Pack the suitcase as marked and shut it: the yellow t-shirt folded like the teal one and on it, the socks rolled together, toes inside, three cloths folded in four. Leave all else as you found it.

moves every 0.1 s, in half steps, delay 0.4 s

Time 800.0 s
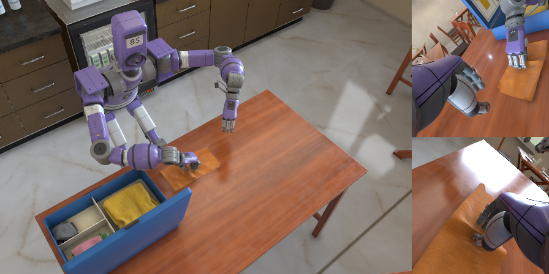C549 R490867514501600501580499560020t516535622i521572625m504567625r487568621e399824501 L534827546499600491513509599030t515475624i521431625m504430625r487430621e531802644

R496500499t500498501
Ri500501500
R499500497
R499500497t500492501i500498501m500504501r500506500
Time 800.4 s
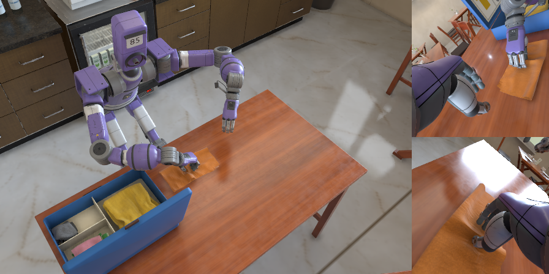C549 R490867513501600501580498560025t515530623i521573625m504567625r487566621e399824501 L534827546499600491513509599030t515475624i521431625m504430625r487430621e531802644

R499496497t500490500m500504500
R498492499t500490500i500498500
R500484500t500495500e497488497
R500476500t500501500e500482496
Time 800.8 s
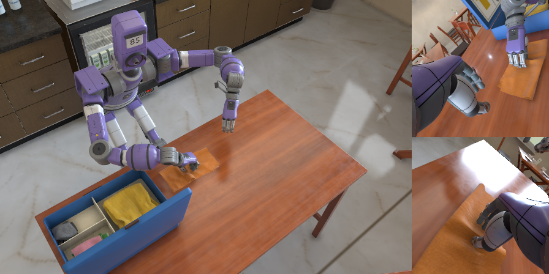C549 R489867513501600501580499560027t515529624i521573625m504568625r487567621e398824500 L534827546499600491513509599030t515475624i521431625m504430625r487430621e531802644

R500472500
R499470502
R502468501
R502472501
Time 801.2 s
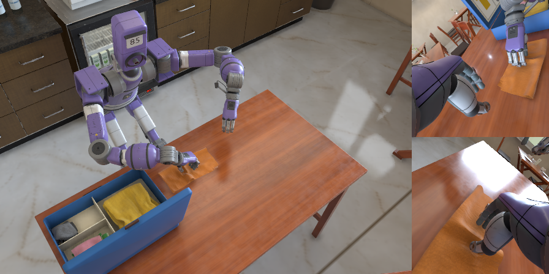C549 R489863513501600501580499560036t515520624i521571625m504571625r487572621e398821500 L534827546499600491513509599030t515475624i521431625m504430625r487430621e531802644

R500484500
hold
hold
R500500500
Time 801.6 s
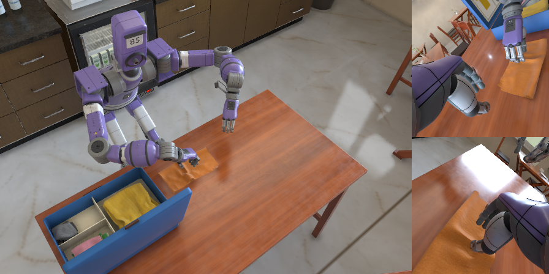C549 R489857513501600501580499560034t515522624i521571625m504571625r487572621e398819499 L534827546499600491513509599030t515475624i521431625m504430625r487430621e531802644

R500498500 Lt500504500i500497500m500497500r500497500
R500486500 L495508496502508501500t500506500i500494500m500494500r500494500
R498472499 L487518488503516499500
R494462498 L481528482503524499500
R491456496500502500500 L478534480503528499500
R485452494 L478536480503530499500
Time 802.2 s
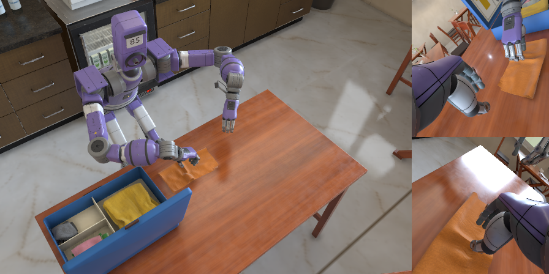C549 R489856513501600501580499560034t515522624i521571625m504571625r487572621e399817499 L534827546499600491514509599033t515477624i521430625m504429625r487429621e531802643

R482454491499502502500e486470492 L476536479503532499500
R479458489499502502500 L477536478503532499500e501510461
R477460487499502502500 L477538478503532499500e499508459
R476462486500504500500 L478536480503530499500
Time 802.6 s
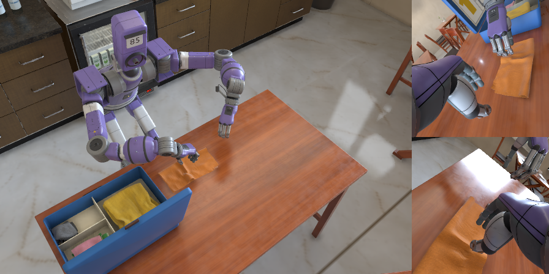C549 R488847512501600501580499560034t515522624i521571625m504571625r487572621e397813498 L530834542498600493532507594041t515481624i521425625m504424625r487424621e532805637

R472466484 L476538479503528499500
R461466478499504502500 L474538479501526498500
R449466471499504502500 L472540478501524498500
R437468464500506500500 L473542476501522498500
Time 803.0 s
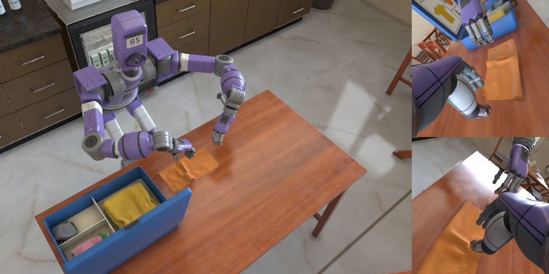C549 R483838510500600500581500558034t515522624i521571625m504571625r487572621e393808497 L525842537497600496554505584041t515481624i521425625m504424625r487424621e532808628

R427472457 L471544475503522499500
R424476454502504501500 L478538480501520498500
R424480452500506500500e437490501 L484536485501520498500
R427486456500506500500e438490503 L490530492501516498500
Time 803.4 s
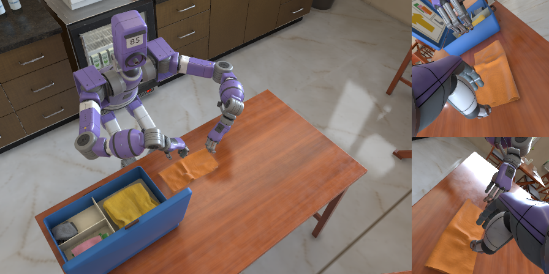C549 R475831505500600500583500556034t515522624i521571625m504571625r487572621e387806496 L520849533498600497568503573041t515481624i521425625m504424625r487424621e531811622

R429490456499506502500 L494526498500510500500
R432492455499508502500 L500524500
R436494457502508501500 L500520500
R446498463502506501500 L500512500
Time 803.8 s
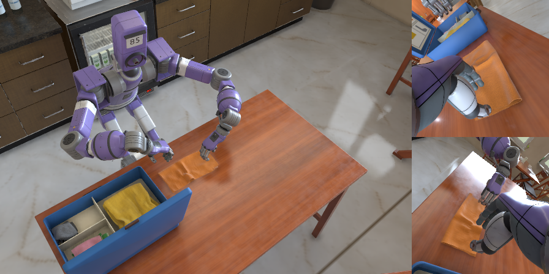C549 R457825494501600500585500552034t515522624i521571625m504571625r487572621e370804495 L515859529499600499580502560041t515481624i521425625m504424625r487424621e529816613

R461500473500504500500 L500508500
R480500485
R495500496499502502500 L500502500
hold
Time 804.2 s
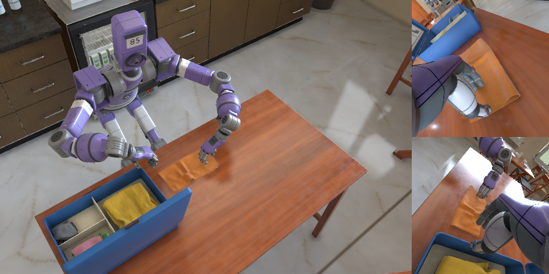C549 R442823484501600500588499547034t515522624i521571625m504571625r487572621e360804497 L514864528498600499582502558041t515481624i521425625m504424625r487424621e528818613

hold
L502506501
L504510501e501496503
R500500500 L502512501
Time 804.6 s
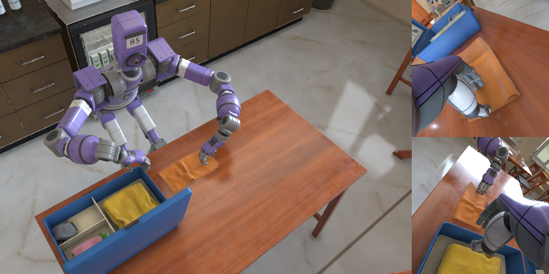C549 R438824482500600500589500546034t515522624i521571625m504571625r487572621e358804497 L514865528498600499582502558041t515481624i521425625m504424625r487424621e528818613

L502508501
hold
L500502500
hold
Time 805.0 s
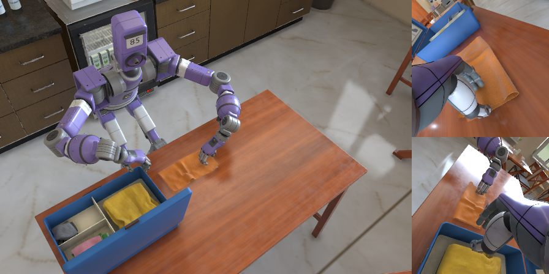C549 R438824482500600500589500546034t515522624i521571625m504571625r487572621e358804497 L515866529498600499582502558041t515481624i521425625m504424625r487424621e528818613

Lt500501500
Lt500497500i500502500m500503500r500502500
L498502499t500495500i500504500m500505500r500505500
L496502499t500496500i500504500
L495502496t500496500i500504500m500505500r500505500
L495502496t500497500i500504500m500505500r500504500
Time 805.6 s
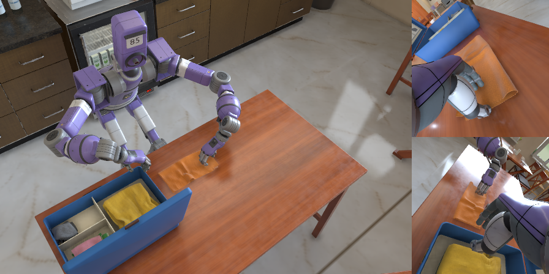C549 R438824482500600500589500546034t515522624i521571625m504571625r487572621e358804497 L515867529499600499581502558042t515481624i521425625m504424625r487424621e528818613

L495502496i500504500m500505500r500505500
L494502498t500496500i500504500m500505500r500504500
L494502498t500496500i500504500m500505500r500504500
L495502496t500496500i500504500m500505500r500504500
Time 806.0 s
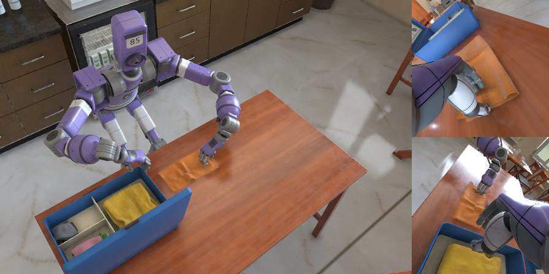C549 R438824482500600500589500546034t515522624i521571625m504571625r487572621e358804497 L514867528499600499582502558033t515478624i521430625m504430625r487430621e528818613

L495502496t500495500i500504500m500505500r500504500
L495502496t500495500i500505500m500505500r500504500
L495502496t500495500i500505500m500505500r500505500
L495502496t500494500i500505500m500505500
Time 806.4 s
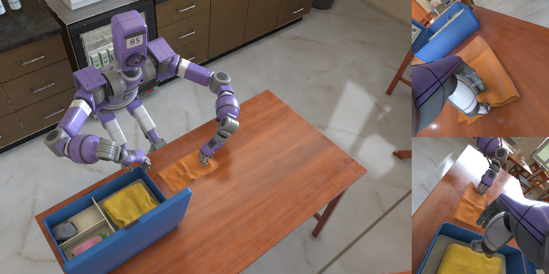C549 R438824482500600500589500546034t515522624i521571625m504571625r487572621e358804497 L513867528499600499582502558025t515476624i521435625m504437625r487436621e528819612

L495502496t500494500i500505500m500505500r500505500
Lt500494500i500505500m500505500r500505500
L496502499t500493500i500505500m500505500r500505500
Lt500493500i500505500m500505500r500505500
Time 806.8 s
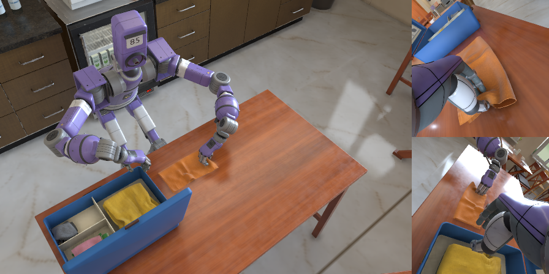C549 R438824482500600500589500546034t515522624i521571625m504571625r487572621e358804497 L512867527499600499582502558016t515472625i521440625m504442625r487440621e528819611

Lt500492500i500506500m500506500r500505500
L499504497t500490499i500507499r500505500
Lt500494498i500508498r500505500
Lt501489497m500503498
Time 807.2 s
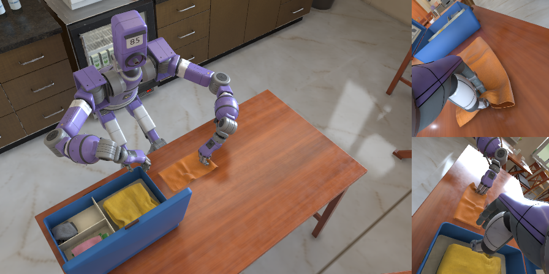C549 R438824482500600500589500546034t515522624i521571625m504571625r487572621e358804497 L511866526499600499582502558006t515468626i521445626m504448626r487447622e527819611

Lt501485496i499507498m500504498
Lt502481494i499507497m500505497
Lm501505498
Li499508497
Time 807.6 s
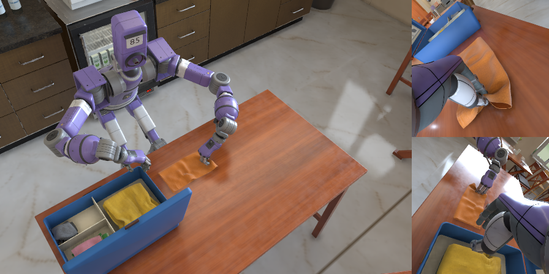C549 R438824482500600500589500546034t515522624i521571625m504571625r487572621e358804497 L511867526499600499582502558000t514465626i522450625m504452626r487453622e527819611

hold
hold
hold
L500494500
L498482499
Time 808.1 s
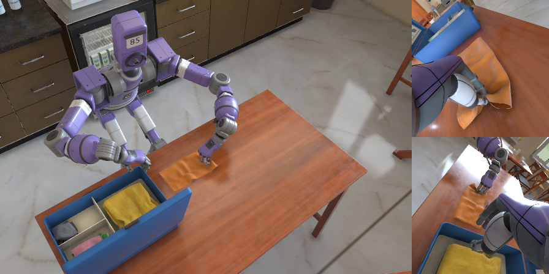C549 R438824482500600500589500546034t515522624i521571625m504571625r487572621e358804497 L511867526499600499582502558000t515463625i522449626m504452626r487453622e527819611

L495472496
L491466494
L488462493
L487464490
L485468490500498500500
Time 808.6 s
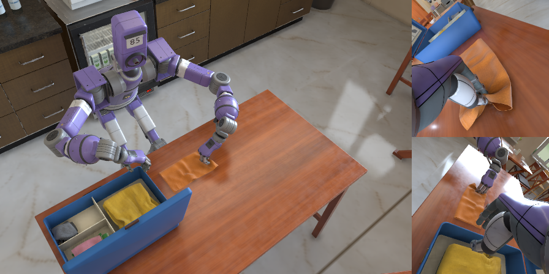C549 R438824482500600500589500546034t515522624i521571625m504571625r487572621e358804497 L511864526499600499582502558000t515463625i522449626m504451626r487453622e528817610

L481468488
L480470485
L480474485e498480484
L477478482
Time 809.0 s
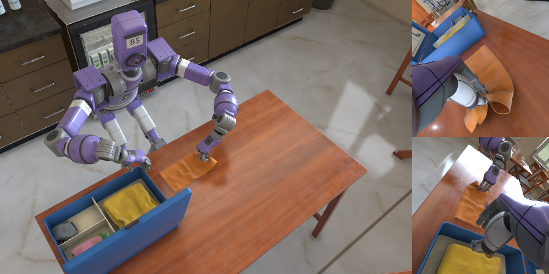C549 R438824482500600500589500546034t515522624i521571625m504571625r487572621e358804497 L508856524499600499581502558000t515463625i522449626m504451626r487453622e528814609

L475478481500498500500
L473482481
L471486480
L471490480
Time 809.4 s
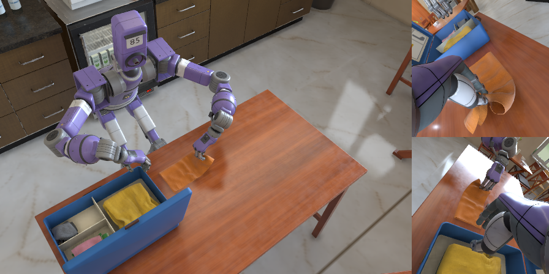C549 R438824482500600500589500546034t515522624i521571625m504571625r487572621e358804497 L504850521499600499581502559000t515463625i522449626m504451626r487453622e527811605

L470492479500498500500
L470496479
L470500479
L470504477
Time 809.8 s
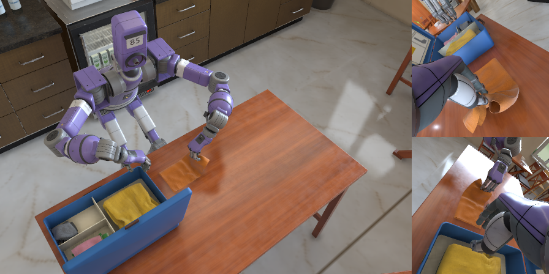C549 R438824482500600500589500546034t515522624i521571625m504571625r487572621e358804497 L498847517499600499580502559000t515463625i522449626m504451626r487453622e525810600

L472510478
L471516480500498500500e490500483
L473518481
L473518481
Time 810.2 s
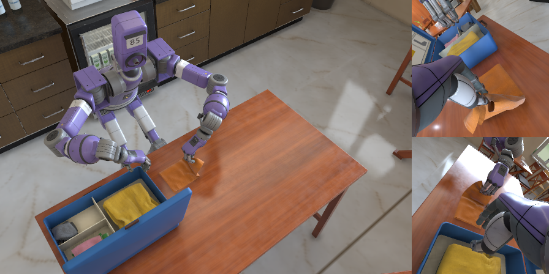C549 R438824482500600500589500546034t515522624i521571625m504571625r487572621e358804497 L491846512499600499580502560000t515463625i522449626m504451626r487453622e523809595

L476522484
L481518488498498499500
L487514490
L493508495
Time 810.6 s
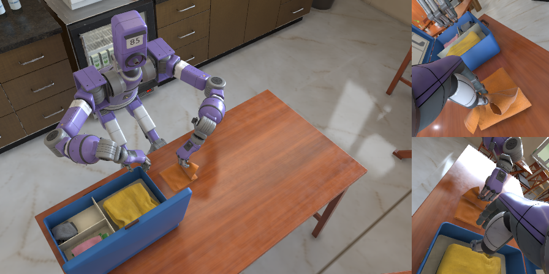C549 R438824482500600500589500546034t515522624i521571625m504571625r487572621e358804497 L486849508499600499579501561000t515463625i522449626m504451626r487453622e521810592

hold
hold
hold
L500500500502500501500
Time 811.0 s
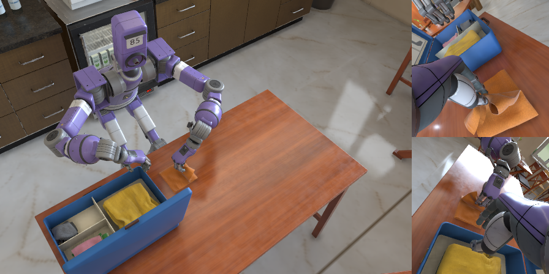C549 R438824482500600500589500546034t515522624i521571625m504571625r487572621e358804497 L481853505499600499579502561000t515463625i522449626m504451626r487453622e519812589

L496504499503500497500
L491508494506500490500
L489512491510500485500
L485514490513498484500
L484516491516498483500
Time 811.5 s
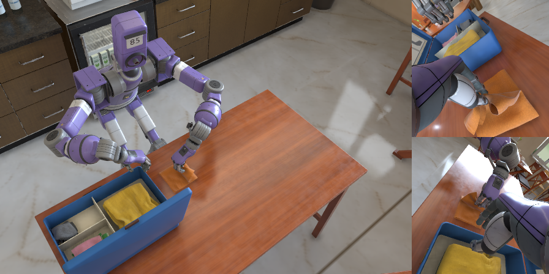C549 R438824482500600500589500546034t515522624i521571625m504571625r487572621e358804497 L481853505499600499579501562000t515463625i522449626m504451626r487453622e518812589

L486518492514498482500
L486518492515500480500
L489516491517498479500
L486518492517498479500e459480462
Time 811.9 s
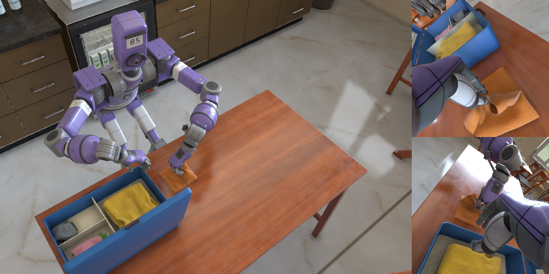C549 R438824482500600500589500546034t515522624i521571625m504571625r487572621e358804497 L479856503510599508578487562000t515463625i522449626m504451626r487453622e513809582

L488518493515498478500
L491514494513500484500
L493510497509500489500
L496504499505500493500
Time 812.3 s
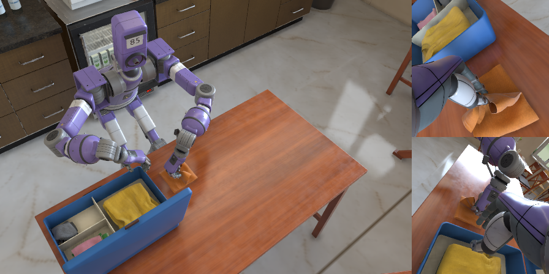C549 R438824482500600500589500546034t515522624i521571625m504571625r487572621e358804497 L476860502525595520574468560000t515463625i522449626m504451626r487453622e505805573

hold
hold
L499502497m500505497
L497502497t501489496i499503498m500500498r500495501
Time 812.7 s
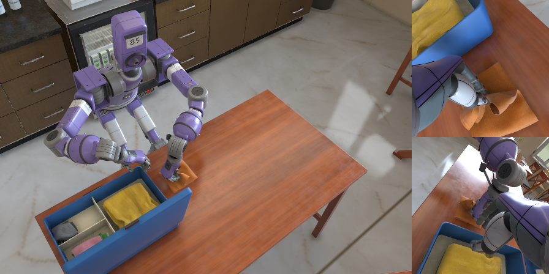C549 R438824482500600500589500546034t515522624i521571625m504571625r487572621e358804497 L475862501534590528569456557000t515463625i522449626m504451626r487453622e500804569

L495500496499500502500t501500498i499493500m500491499r500487501
L493496495497500503500t501508499i499487500m500485499r499484500
L491496494496500505500t501511500i500484501m500485500r501489500
L490496494495500507500i500490500m500490500r500492499
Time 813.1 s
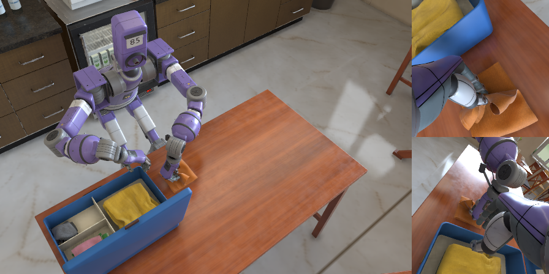C549 R438824482500600500589500546034t515522624i521571625m504571625r487572621e358804497 L475863501535589529569454556000t515463625i522449626m504451626r487453622e499804568

L490494492492500510500t500504500i500496499m500496500
L490490492491500511500i500501499r500497500
L490486494492500510500
L488484493492500510500r500499500
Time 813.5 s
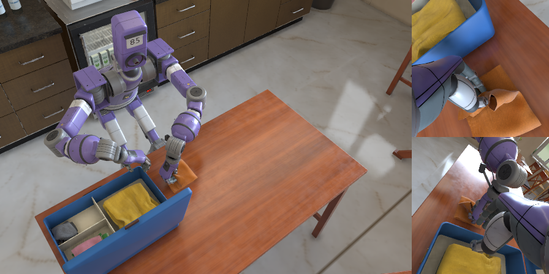C549 R438824482500600500589500546034t515522624i521571625m504571625r487572621e358804497 L473862500533591527570458557019t515470624i521435626m504436625r487438622e499805568

L490482492491500511500
L493480495491500511500
L495476496491500511500
L496476499492500510500
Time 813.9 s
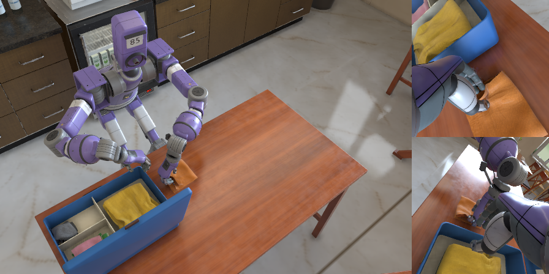C549 R438824482500600500589500546034t515522624i521571625m504571625r487572621e358804497 L470860498526594521573467560022t515472624i521435625m504434625r488434622e501805570

L498484499
hold
hold
L500500500
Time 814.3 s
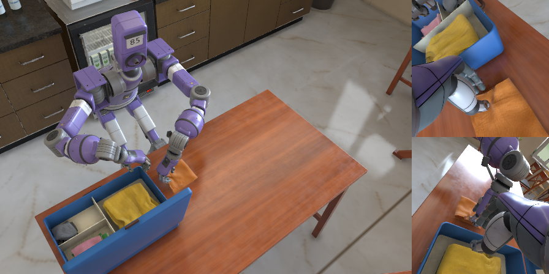C549 R438824482500600500589500546034t515522624i521571625m504571625r487572621e358804497 L469855497518597514575477562022t515472624i521435625m504434625r487434621e504806572

Rt500502500i500498500m500498500r500498500 L504498501499498502500
R506500502500498500500i500500501m500500501r500496500 L513484510499496504500
R511500504t500506499i500498500m500499500 L525470519496494505500e532482528
R520500508500496500500t500503500i500497500m500497500 L541456527493492508500
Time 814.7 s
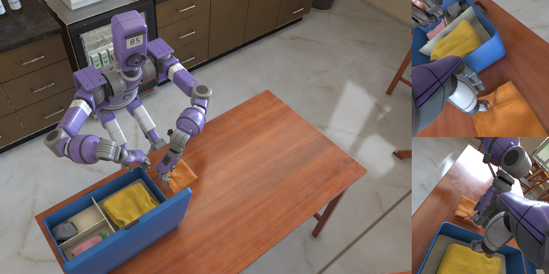C549 R438824482500600500589500546034t515522624i521571625m504571625r487572621e358804497 L468854496517598513576479562022t515472624i521435625m504434625r487434621e504805572

R525502512500496500500t500503499m500498499e517494496 L552450536492490510500
R530504516500496500500t500499501m500498500 L556450538492488510500
R533506520500496500500t500501500i500499500 L555456540492486510500
R539508522500494500500t500505499i500497499m500499500 L558462543492486510500
